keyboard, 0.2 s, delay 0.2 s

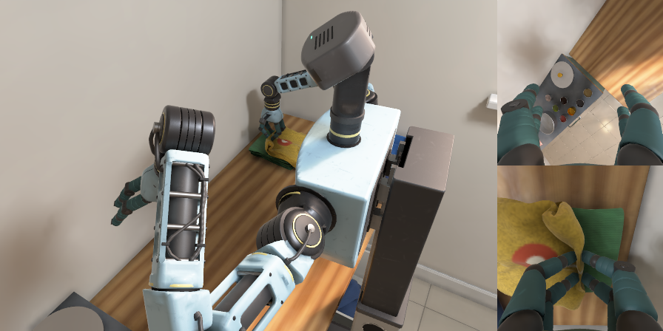R 59 909 1305, 0 100 -1, -87 0 50, 1, tips 17 -10 128, 19 7 127, -19 8 128, -19 -8 128. L -185 496 476, -39 91 16, 92 37 16, 112, tips 19 66 131, 19 -66 131, -19 -66 131, -19 67 131. Base. Camera 987, -3 63 77, 100 4 0

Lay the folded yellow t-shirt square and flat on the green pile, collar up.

R> a8 f3 w4 x1
